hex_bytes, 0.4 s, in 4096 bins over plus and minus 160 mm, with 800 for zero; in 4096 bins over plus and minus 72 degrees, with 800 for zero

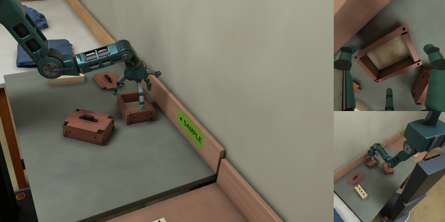R -80 771 1225, 0 100 1, -62 0 -78, 148, tips 0 -88 150, 79 46 149, -77 44 150. Base. Camera 860, 4 56 82, 100 -7 0

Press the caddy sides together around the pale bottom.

82380B81780080080000080082D8187C47DC82183F7D9820800800800
